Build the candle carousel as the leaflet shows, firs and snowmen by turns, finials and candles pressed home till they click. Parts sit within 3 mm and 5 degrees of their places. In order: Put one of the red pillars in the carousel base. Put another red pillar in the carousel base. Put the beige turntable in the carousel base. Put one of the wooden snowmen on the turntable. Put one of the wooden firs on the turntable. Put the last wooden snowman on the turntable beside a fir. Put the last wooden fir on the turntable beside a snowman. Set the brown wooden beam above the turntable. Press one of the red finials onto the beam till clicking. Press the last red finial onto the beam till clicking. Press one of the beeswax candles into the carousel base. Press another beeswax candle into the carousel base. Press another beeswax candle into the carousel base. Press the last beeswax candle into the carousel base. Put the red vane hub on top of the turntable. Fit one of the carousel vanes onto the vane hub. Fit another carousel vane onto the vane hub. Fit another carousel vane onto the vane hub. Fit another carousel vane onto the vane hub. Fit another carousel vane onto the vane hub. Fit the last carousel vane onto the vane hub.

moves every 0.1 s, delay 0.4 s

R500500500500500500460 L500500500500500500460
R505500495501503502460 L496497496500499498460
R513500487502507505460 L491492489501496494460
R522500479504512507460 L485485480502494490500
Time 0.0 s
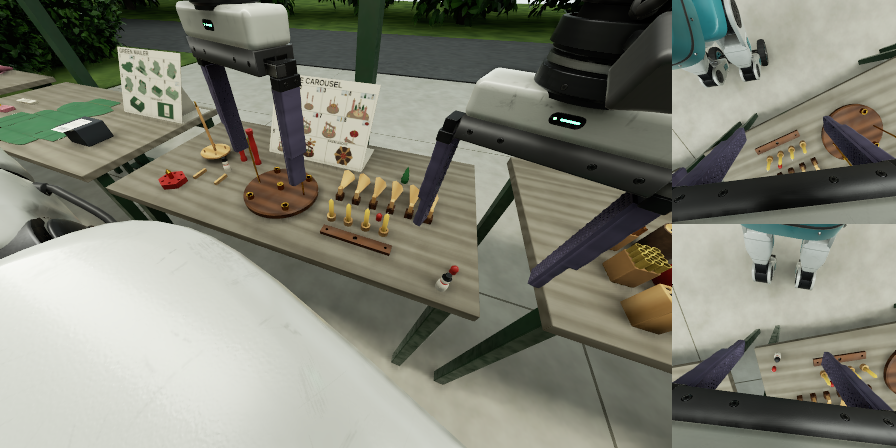C547 R542558294500600500424500565128e590503238 L472549326500600500424500565128e401496309 E541547

R531500474506518508460 L480480474502492487460
R529500477506518507470 L481482476502492488460
R520500485504512505500 L487489485501495492500
R514500492502508503500 L490493491500496495500
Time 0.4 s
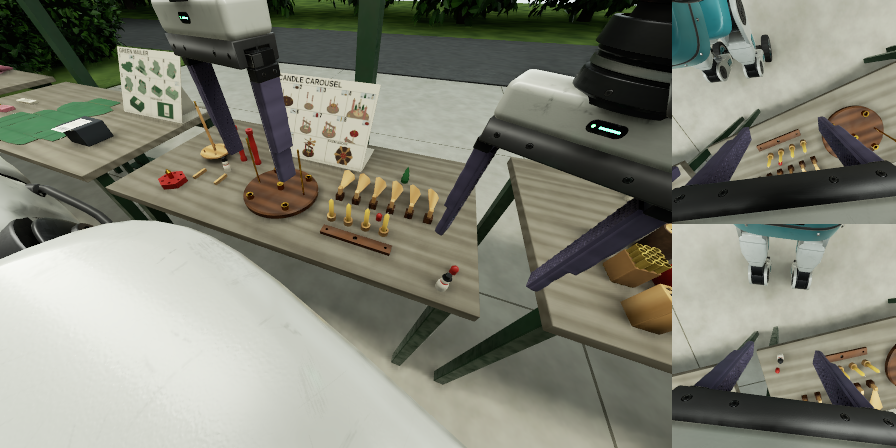C547 R546558290495600503430495571087e595504234 L470546323507600501422505562101e397500308 E541547

R513500494502508501500 L491494492501496495500e499517504
R513500492502508501500 L491493491502496495500e494511495
R513499491502507502500 L491492491501496495500e491506489
R513499492502507502500 L492492492501496495500e490505487
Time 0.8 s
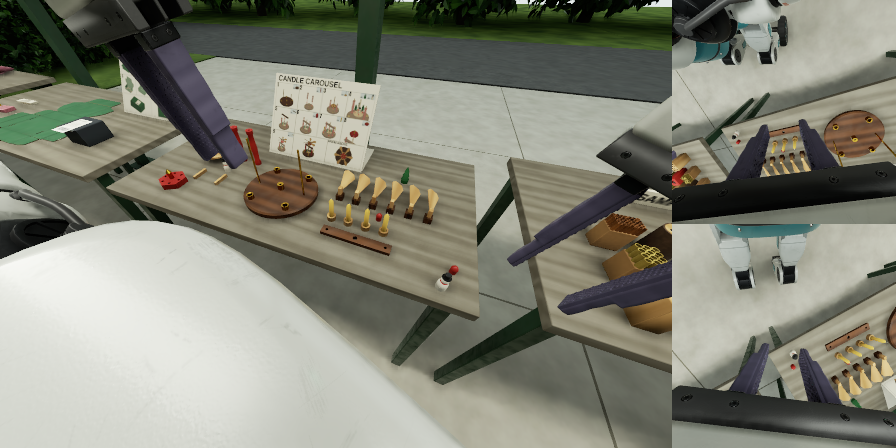C547 R557558281487598513448482584050e609509215 L463540315523597506418516555050e389520310 E541547

R515500492503509502500 L492493494502496493500e489508484
R518500491504511502500 L491493495503494491500e484511475
R520500489504512501500 L490492495504493490500e482510466
R520500489504513501500e503502472 L490492496504493490500e482510458
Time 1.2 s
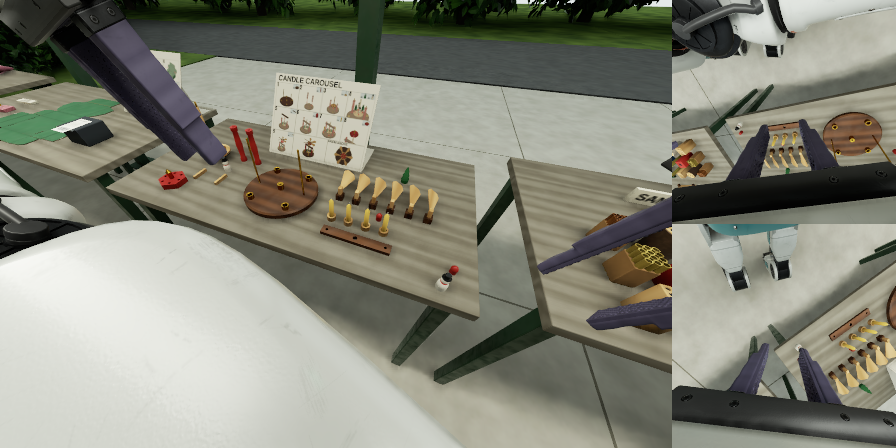C547 R562558278487597518459478588050e612511207 L459536311531594510416522550050e387526310 E541547

R524500488504515502500 L492494501504492490500e483510455
R535499483507521502500 L497498514505488488500e485515453
R546499479509527501500 L503504527506486487500
R549499478509529500500 L509512537505486490500
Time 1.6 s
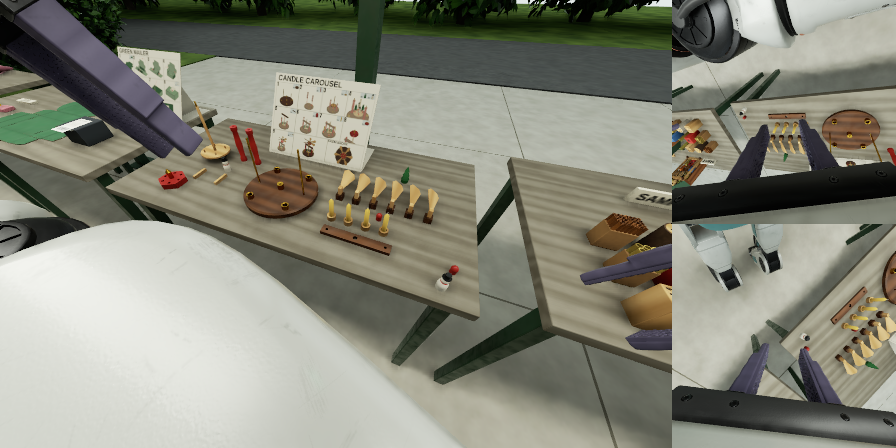C547 R571558273488596526476471593050e615514195 L455533309543589518416532543050e380531299 E541547

R549500478508529499500 L514517544503488493500e499507490
R551499478508530497500 L517519545501490495500
R549499478507529496500 L519520543501491496500
R542499481506525496500 L520521542500491497500
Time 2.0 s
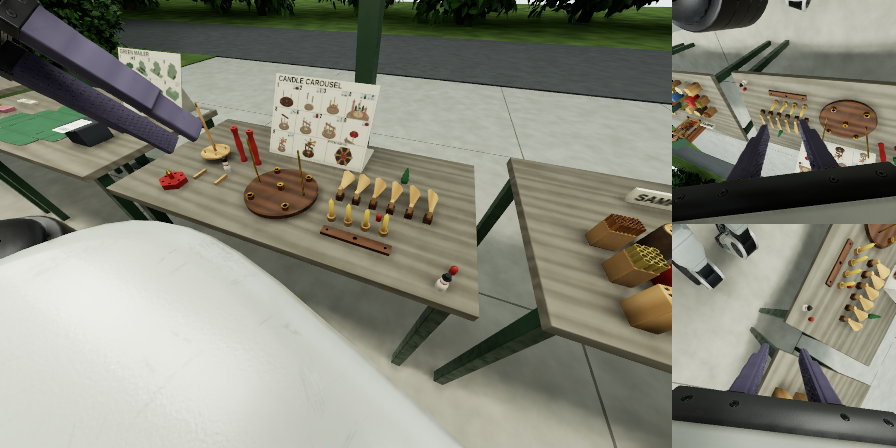C547 R588558266498591540509460591050e616519175 L455534317554578533416545531050e374538280 E541547

R533500485504520497500 L520521542500492498500
R523500490502513498500 L519519539500493498500
R513500494501507498500 L517517533499494499500
L512512524499496499500
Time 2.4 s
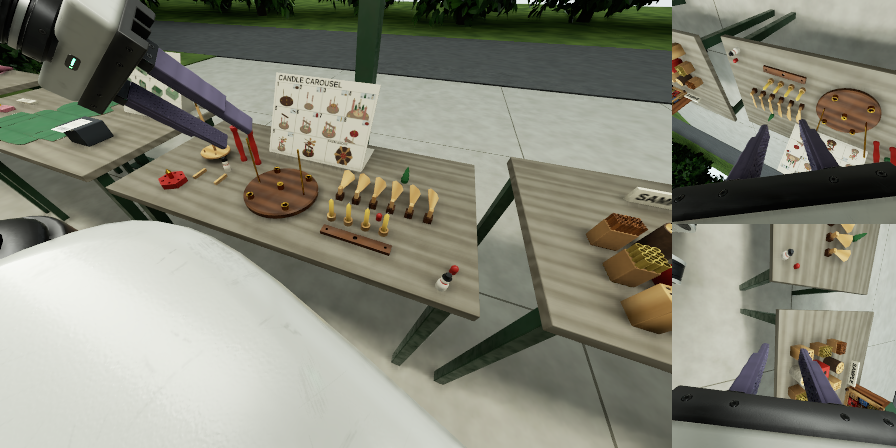C547 R609557256521586547545449573050e612526157 L462542336554573542416551518050e374539279 E541547

R500500500500501500500 L507507514
L503503506
hold
hold
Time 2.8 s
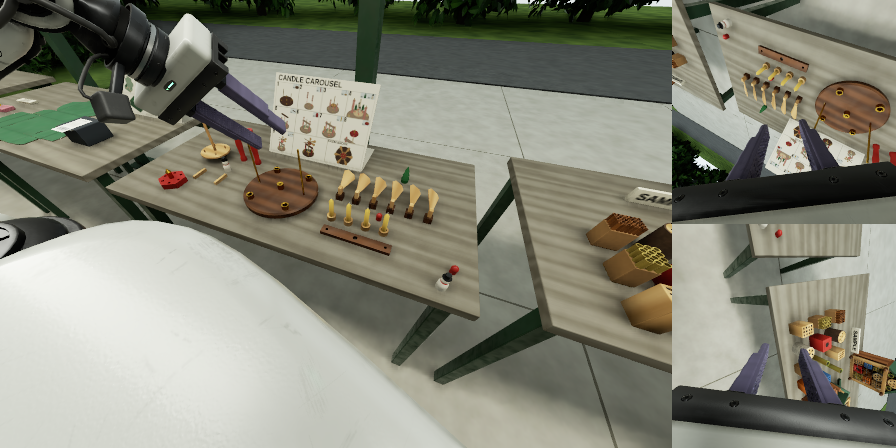C547 R618557252532583546555445562050e610528152 L470550352551573545416553509050e376534288 E541547

hold
B500500503
B500500508
B500500516
B500500523
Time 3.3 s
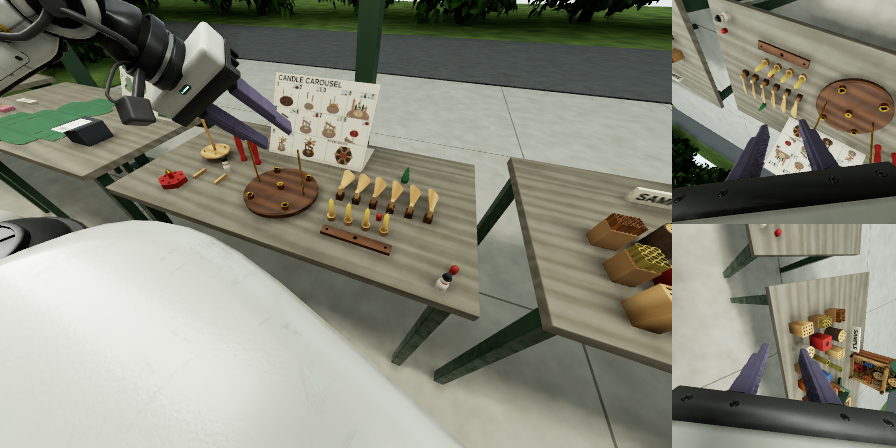C547 R618557252532583546556445562050e610528152 L471551354551573546416554509050e376533290 E541547

B500500530
R500500501 L499500500500499500500 B500500536
B500500542
B500500548
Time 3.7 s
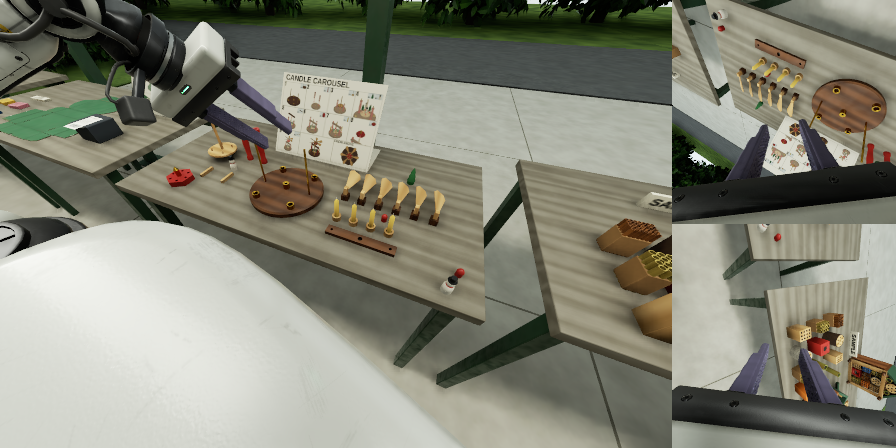C547 R618557252532583546556445562050e610528151 L471551354551573546416554509050e377533291 E541547

B500500554
B500500559
B500500563
B500500567
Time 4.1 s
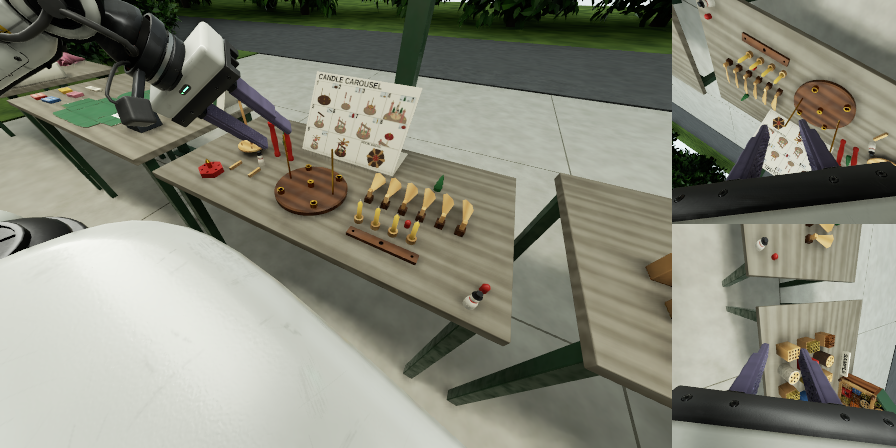C547 R618557252532583546556445562050e609528150 L471551354551573547416554508050e378533292 E541547

L499500500 B500500571
R500500501 B500500575
B500500578
B500500579
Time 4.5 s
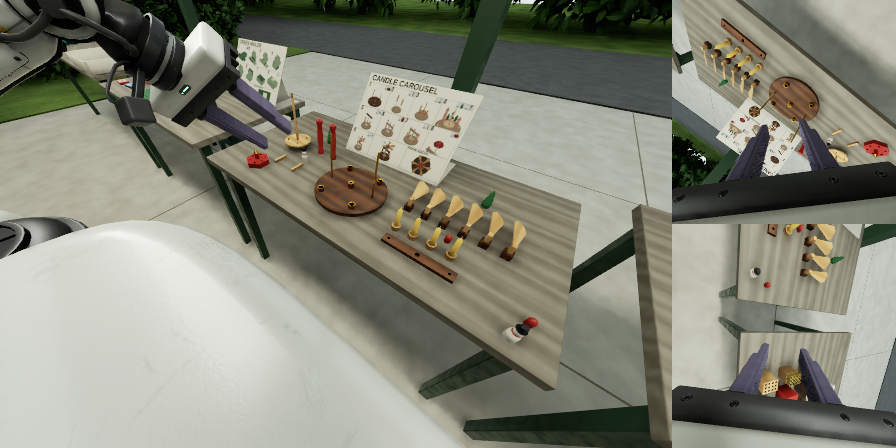C547 R618557252532583546556445562050e609528150 L471551354551573547416554508050e378533293 E541547

B500500580
B500500581
B500500582
B500500581
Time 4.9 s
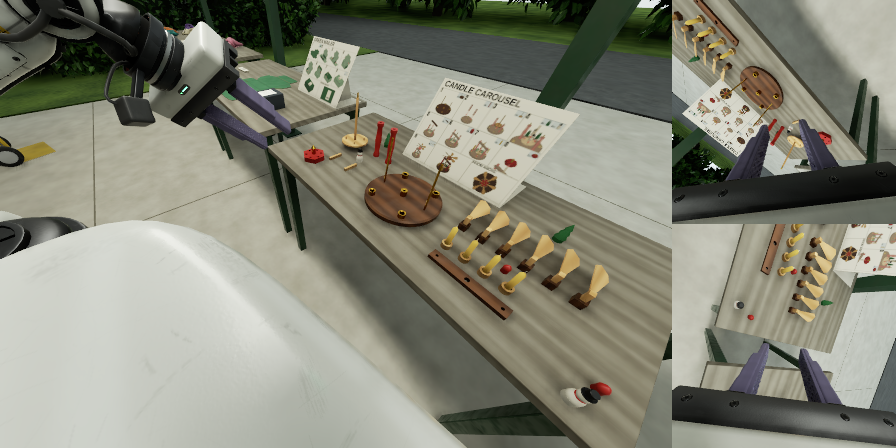C547 R618557252532583546556445562050e608528149 L471551354551573547416554508050e378533293 E541547

B500500580
B500500578
B500500576
B500500573
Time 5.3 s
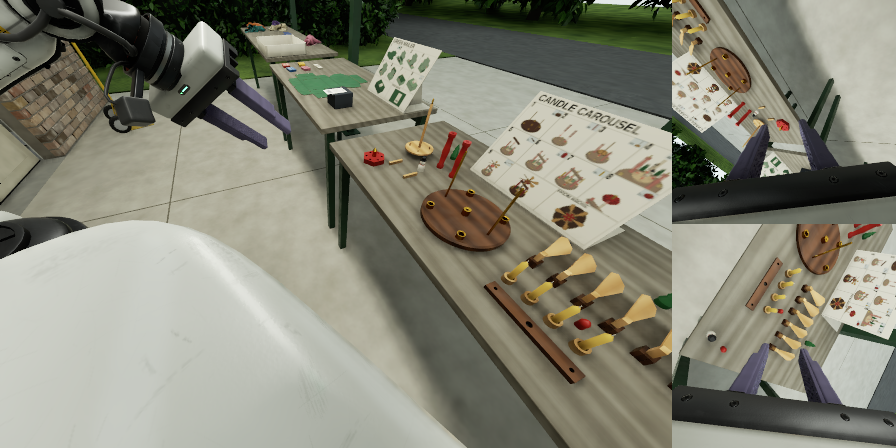C547 R618557252532583545556445562050e608528149 L471551354551572547416554508050e379533293 E541547

B500500570
B500500566
B500500561
B500500556
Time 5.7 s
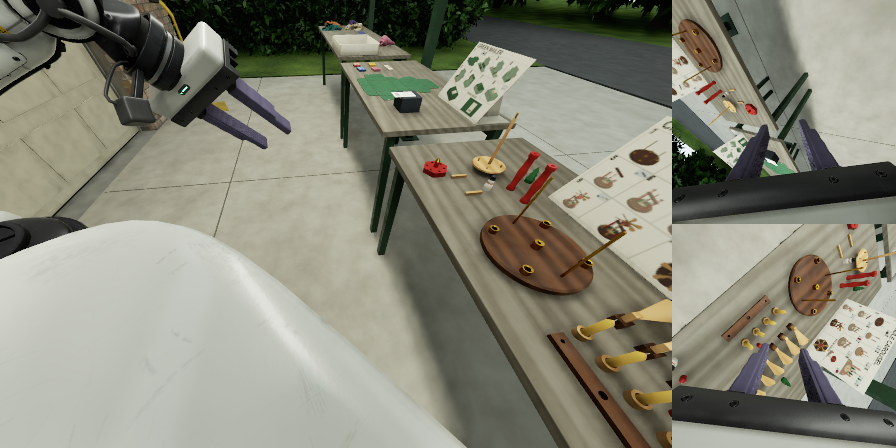C547 R618557252532583545556445562050e609528150 L471551354551572547416554508050e378533293 E541547

R500499499 L501500500 B500500551
B500500545
B500500539
B500500533
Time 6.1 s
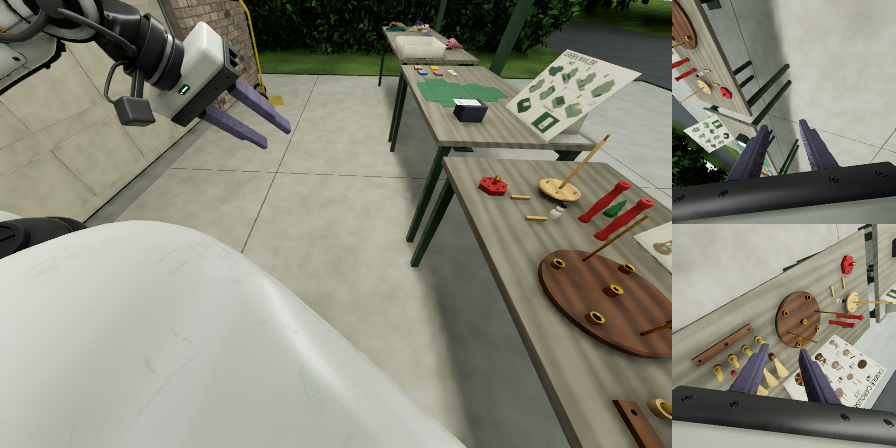C547 R618557252532583545556445562050e609528150 L471551354551572547416554508050e378533292 E541547

B500500526
L501500500 B500500519
R500501499 B500500513
hold
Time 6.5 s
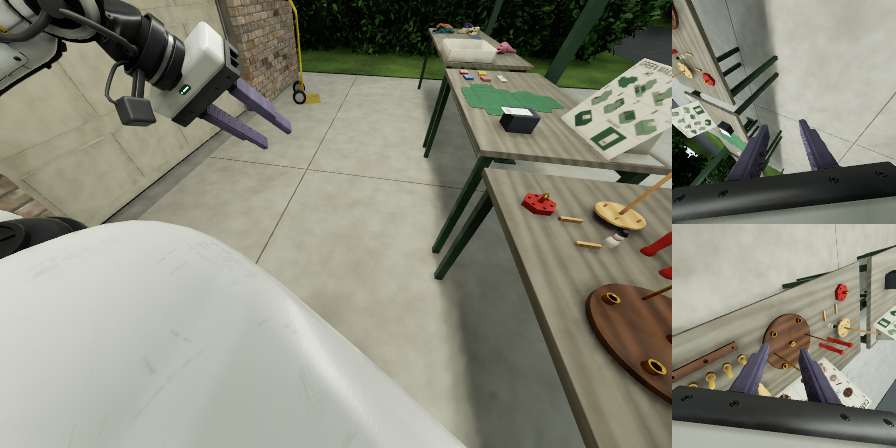C547 R618557252532583546556445562050e610528151 L471551354551572547416554508050e377533291 E541547

R500500499 B503500501
B511500499
B520500498
B529500497
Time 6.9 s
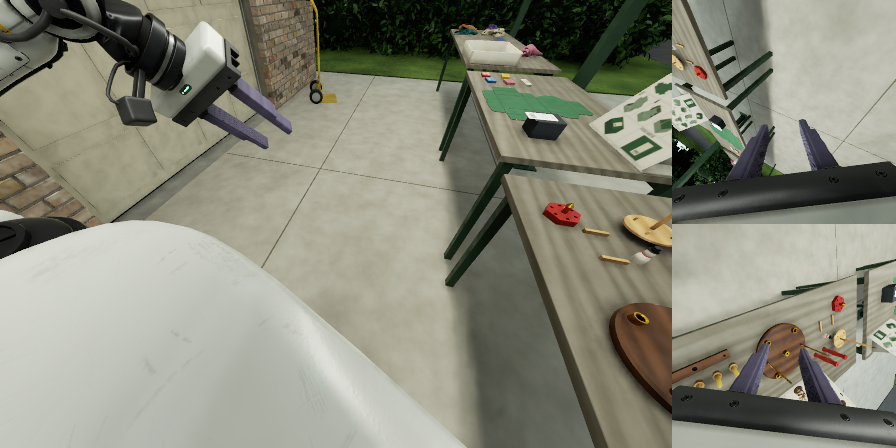C547 R618557252532583546556445562050e610528152 L471551354551573547416554508050e377533290 E541547

B536500496
B543500495
B550500495
B556499494
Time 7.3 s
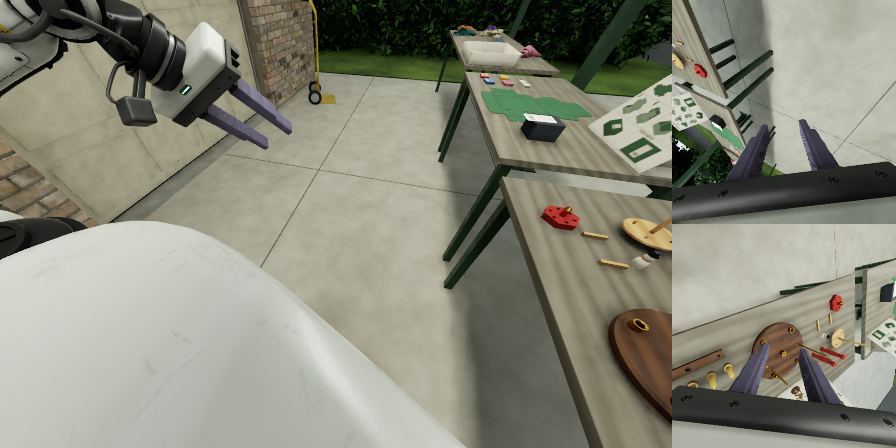C547 R618557252532583546556445562050e609528151 L471551354551572547416554508050e375533289 E541547

B560499494
L501500500 B564500493
B566500493
B567500493
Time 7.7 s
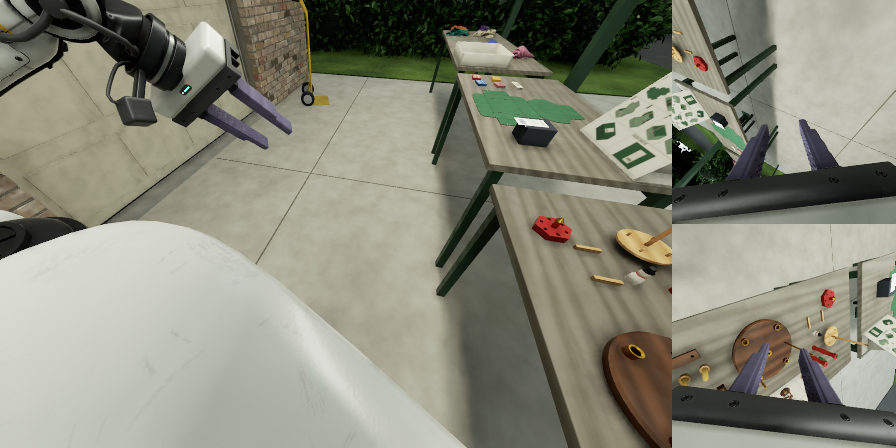C547 R618557252532583546556445562050e608528150 L471551354551572547416554508050e374533288 E541547

B567499493
B567499493
B564500493
B561500494
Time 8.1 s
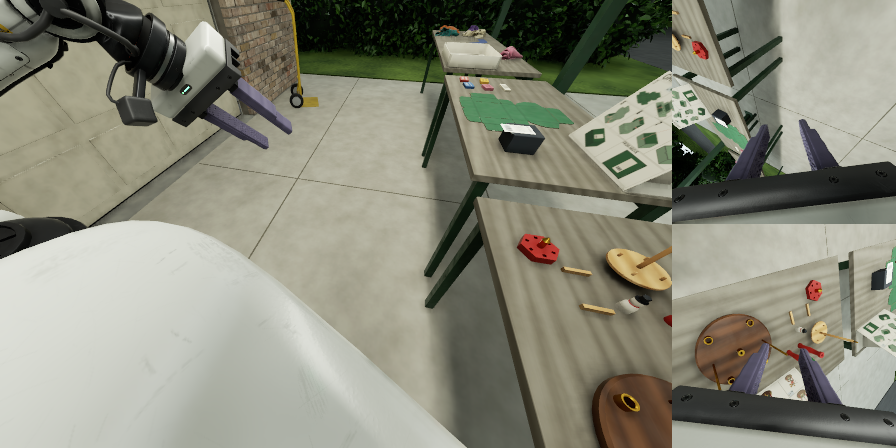C547 R618557252532583546556445562050e608528150 L471551354551573546416554508050e374533287 E541547

B556500494
B551500495
B544500495
B537499496
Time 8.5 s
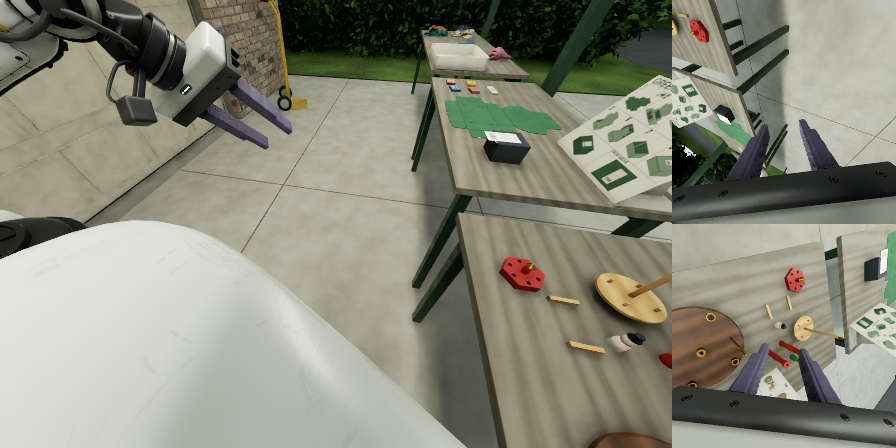C548 R618557252532583546556445562050e608528150 L471551354551573546416553508050e374533287 E541547

B530500497
B522500498
B513500499
B504500499
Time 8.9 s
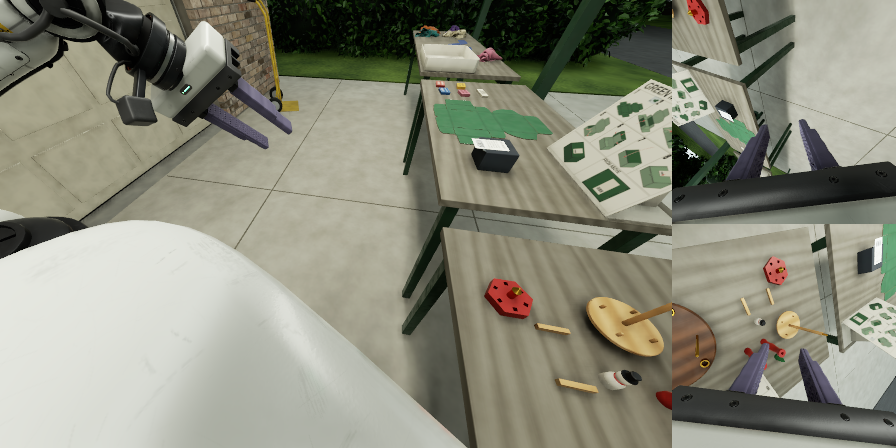C548 R618557252532583546556445562050e609528151 L471551354551573546416553508050e375533288 E541547

B500500495
B499500486
B500500477
L501500500500501500500 B500500468
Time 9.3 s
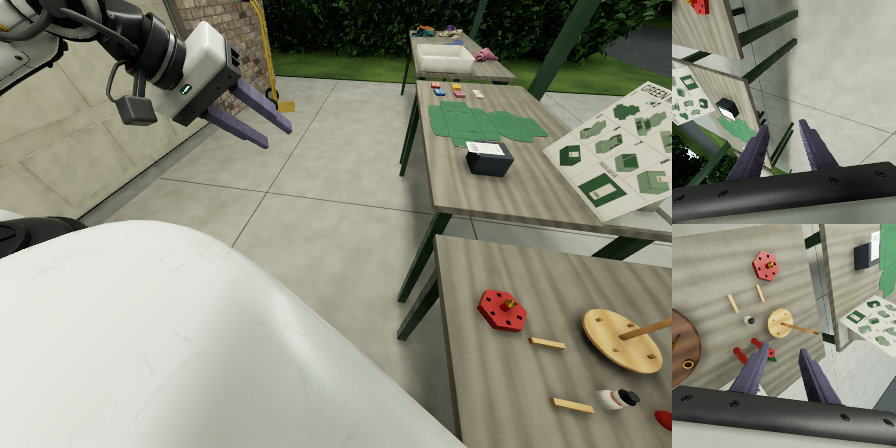C548 R618557252531583546556445562050e610528152 L471551354551573546416553508050e376533290 E541547

R501500499 L501500500 B501500460
B501500453
L501500500 B500500446
B500500440
